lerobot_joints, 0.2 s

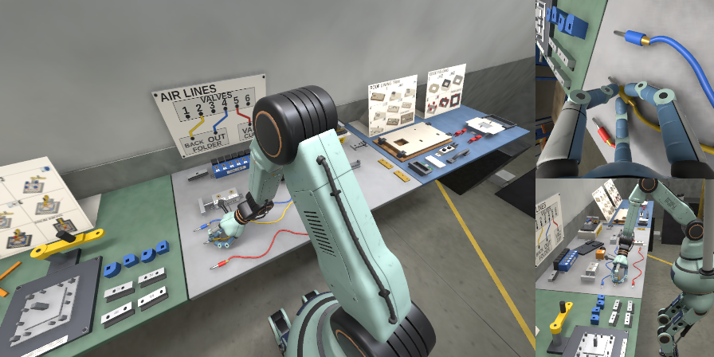R joints -9 35 126 94 42 16, 382 235 862, 10 70 -70, -8 -70 -71, 12, tips 0 -18 147, 13 1 144, -12 1 144. Torso joints 273. Base. Head -25 48. Camera 43 176 1522, 61 -28 -74, -42 -91 0
{"j1.pos": -8.5, "j2.pos": 34.6, "j3.pos": 125.5, "j4.pos": 93.8, "j5.pos": 42.0, "j6.pos": 16.1, "grip.pos": 9, "thumb_x.pos": 0.0, "thumb_y.pos": -17.8, "thumb_z.pos": 147.2, "index_x.pos": 12.7, "index_y.pos": 1.1, "index_z.pos": 144.4, "middle_x.pos": -11.9, "middle_y.pos": 0.6, "middle_z.pos": 144.5, "t1.pos": 273.4, "forward.pos": 0.0, "left.pos": 0.0, "turn_left.pos": 0.0, "pan.pos": -25.0, "tilt.pos": 48.1}

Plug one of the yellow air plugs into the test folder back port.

{"j1.pos": -8.7, "j2.pos": 35.0, "j3.pos": 125.3, "j4.pos": 94.0, "j5.pos": 41.8, "j6.pos": 16.1, "grip.pos": 0, "thumb_x.pos": 0.0, "thumb_y.pos": -12.7, "thumb_z.pos": 145.4, "index_x.pos": 5.6, "index_y.pos": 5.0, "index_z.pos": 143.2, "middle_x.pos": -0.8, "middle_y.pos": -0.4, "middle_z.pos": 140.7, "t1.pos": 273.3, "forward.pos": 0.0, "left.pos": 0.0, "turn_left.pos": 0.0, "pan.pos": -24.9, "tilt.pos": 48.0}
